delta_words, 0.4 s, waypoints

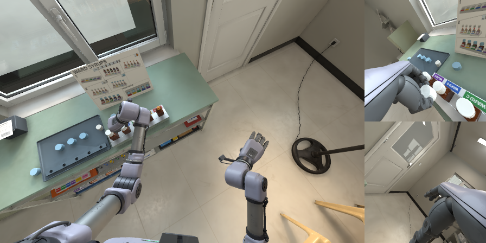R 323 672 141, 42 85 33, 49 -51 70, 96, tips 15 -12 123, 26 105 124, 5 106 125, -16 106 122, -40 102 103. L -339 731 257, 0 100 0, 99 0 14, 26, tips 15 -26 124, 22 -67 125, 5 -67 125, -12 -42 56, -28 -40 52. Base. Camera 915, 0 93 36, 100 0 0

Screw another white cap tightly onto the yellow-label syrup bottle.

R right 4 up 1 away 2 tipaway 0t500500500i500500500 L right 4 away 2 tipaway 0 close 15t502483496i499509497m500509497r500500501l500500501 B551425500
